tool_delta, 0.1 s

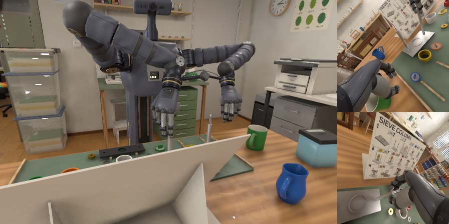R 10 243 546, 0 100 0, -28 0 -96, 13, tips 9 32 124, 23 61 124, 6 60 124, -10 43 56, -22 42 51. L 248 269 767, -1 100 0, -4 0 100, 27, tips 15 -26 124, 23 -68 125, 7 -68 125, -10 -40 66, -21 -39 60. Base. Camera 411, 1 31 95, 100 -2 0

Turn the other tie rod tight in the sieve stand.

R500499500500505469499t501500499i500500500m500500500r500500500l501499500 L500500500500500500501t500500500i500499500m500500500r500500500l499500500 B500500500
